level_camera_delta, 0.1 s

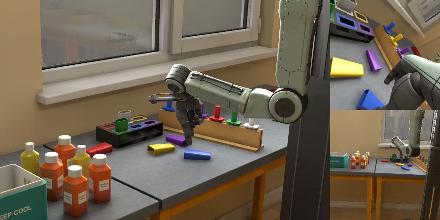R 106 625 1769, 23 97 -2, 14 -1 99, 40, tips 19 15 149, 20 96 150, 8 53 89, -13 49 79. Base. Camera 702, 1 29 96, 100 -3 0

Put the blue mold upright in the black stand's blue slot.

R511513492499496497501t500500500i500500500m500500500r500500500 B500500500
